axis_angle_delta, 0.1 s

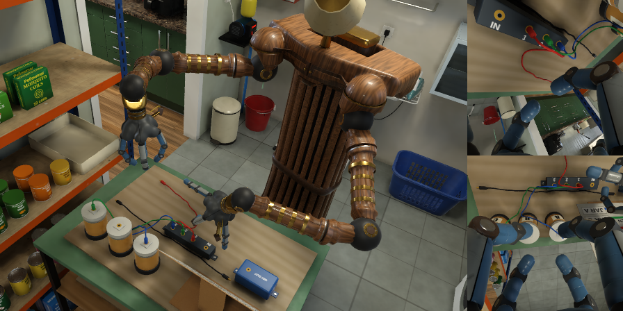R 762 -172 422, -3 13 -99, 52 85 10, 56, tips 0 -38 179, 38 0 178, 0 38 179, -38 0 179. L 637 19 204, 2 -61 -80, 100 3 1, 29, tips 0 24 163, 146 0 158, 0 -24 163, -144 0 159. Base. Camera 1339 731 1364, -58 -50 -65, -71 69 11

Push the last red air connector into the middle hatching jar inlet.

right position: 0.7 -1.2 1.7; rotation: -0.89 -0.40 -0.23 0.2; gripper: 5.6; thumb: 0.0 0.0 0.0; index: 0.1 0.0 0.0; middle: 0.0 0.0 0.0; ring: 0.1 0.0 0.0
left position: -1.2 -5.1 -0.8; rotation: 1.00 -0.01 0.05 5.0; gripper: 2.8; thumb: 0.0 0.0 0.0; index: 0.0 0.0 0.0; middle: 0.0 0.0 0.0; ring: -0.4 0.0 -0.4
base: 0.0 0.0 0.0
